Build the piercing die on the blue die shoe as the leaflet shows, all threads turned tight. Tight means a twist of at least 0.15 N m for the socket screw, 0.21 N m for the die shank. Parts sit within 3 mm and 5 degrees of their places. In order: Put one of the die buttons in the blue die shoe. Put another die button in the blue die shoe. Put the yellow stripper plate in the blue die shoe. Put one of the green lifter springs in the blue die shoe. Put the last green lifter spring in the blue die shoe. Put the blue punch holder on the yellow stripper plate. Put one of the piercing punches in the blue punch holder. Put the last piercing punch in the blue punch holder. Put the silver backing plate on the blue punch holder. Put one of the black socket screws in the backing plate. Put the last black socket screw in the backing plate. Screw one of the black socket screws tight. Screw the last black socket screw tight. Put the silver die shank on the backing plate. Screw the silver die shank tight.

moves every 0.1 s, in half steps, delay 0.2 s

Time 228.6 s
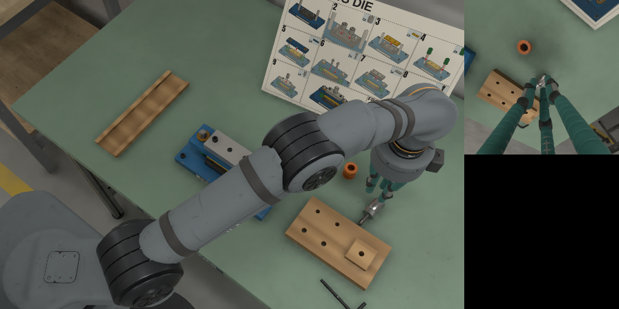C561 R569723351500600500570500571021e518634325

hold
hold
hold
hold
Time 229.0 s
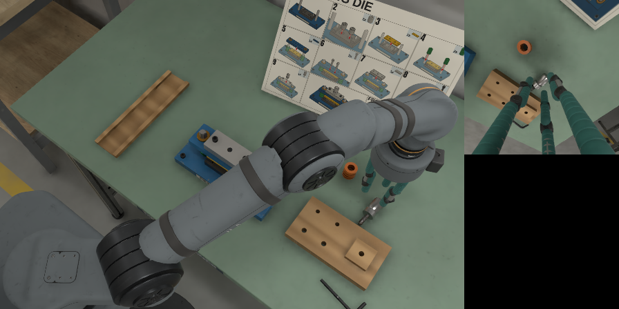C561 R569723351500600500570500571043e518634325

hold
R502506499
R508516494
R512528492500502500500
R512538492
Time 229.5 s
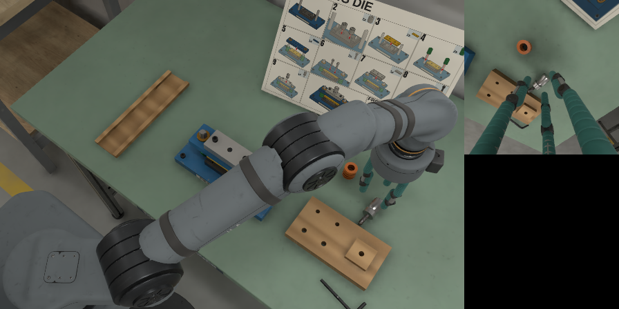C561 R569724351500600500570500571048e519634325

R509540496
R506538498
R502532499
R500522500
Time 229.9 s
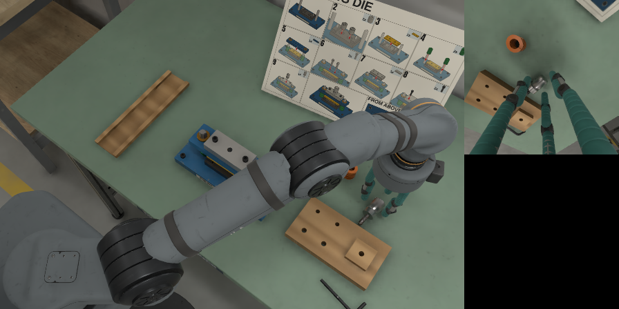C561 R571732349499600500571501570048e521640325

R500512500
R500506500
hold
hold
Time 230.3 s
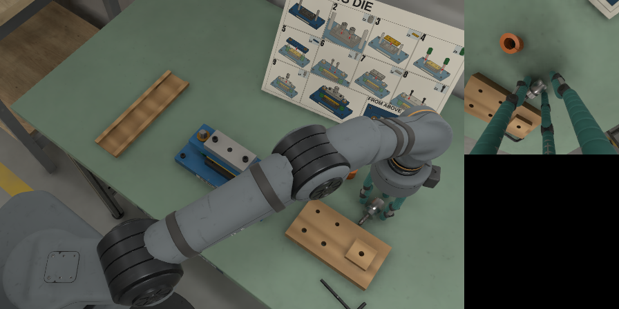C561 R571736349500600500571501570048e522642325

hold
R500498500500500500460
R500500500500500500460
R500500500500500500460
R500500500500500500460
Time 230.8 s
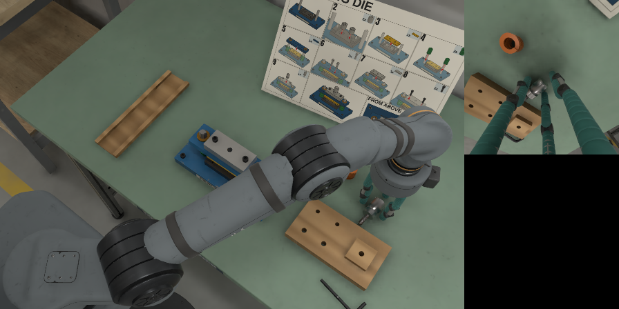C561 R571736349500600500571500570045e522642325

R500500500500500500466
hold
hold
hold
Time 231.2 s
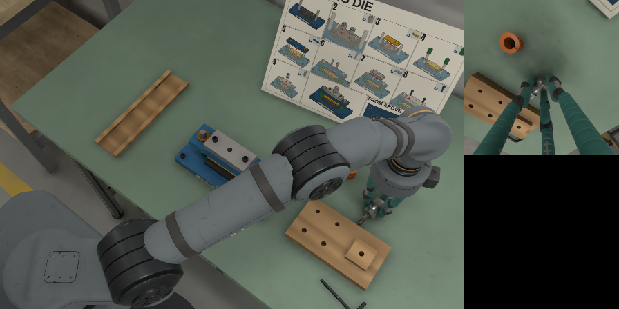C561 R571736349500600500571500570033e522642325

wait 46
R500490500
R500472500
R497444502502500499500
R489420502506498501500
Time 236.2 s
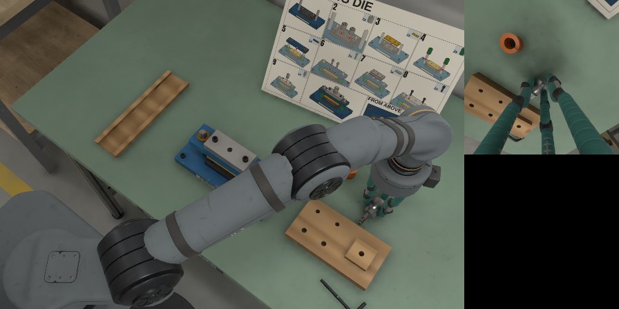C561 R571735349500600500571500570033e522642325

R483402504508494502500
R477392506513490501500
R462394511521482503500
R442404517534474504500e458434437
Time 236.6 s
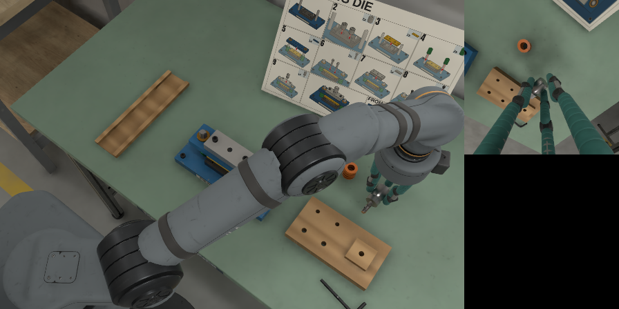C561 R570720350500600504570497572033e518631322

R430422521544468504500e458444422
R425444521547464505500
R425462524549464505500
R424474527549464505500
